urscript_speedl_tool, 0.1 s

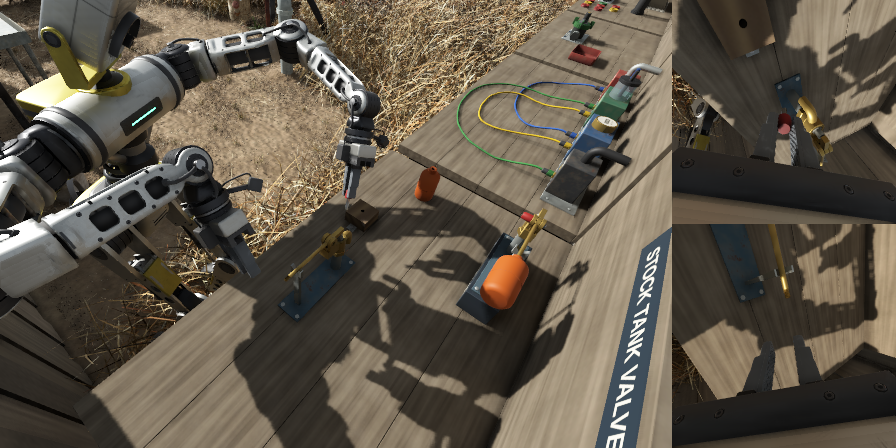R -122 536 340, 41 84 -35, 64 -54 -55, 24. L 77 578 600, -9 84 -53, 37 -47 -80, 16. Base. Camera 731, 6 76 65, 100 -8 0

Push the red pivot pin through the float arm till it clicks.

speedl(in_tool([0.000, 0.000, 0.000, 0.00, 0.00, 0.00]), a=5) # right
rq_move(200) # right
speedl(in_tool([-0.067, 0.036, -0.008, -0.50, -0.10, -0.50]), a=5) # left
rq_move(254) # left
set_base([0.000, 0.000, 0.00])
